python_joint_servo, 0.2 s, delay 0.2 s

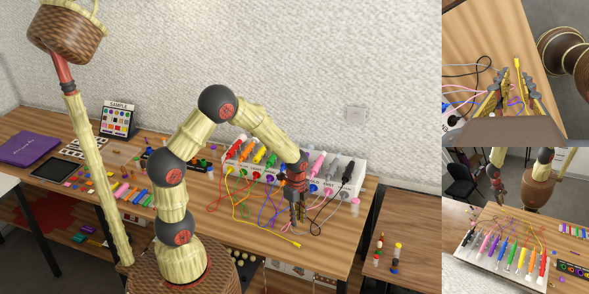R joints 33 4 39 103 0 34 77, 421 -257 140, 0 0 -100, -94 35 0, 22. Torso joints 246. Base. Camera -702 -671 1319, 70 44 -57, 46 -88 -11
arm.servo_j([0.582, 0.070, 0.676, 1.797, -0.001, 0.600, 1.351])
arm.gripper.move(0.022)
torso.move(0.246)
base.move(0.000, 0.000, 0.000)

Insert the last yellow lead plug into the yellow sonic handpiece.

arm.servo_j([0.571, 0.154, 0.738, 1.772, 0.001, 0.485, 1.267])
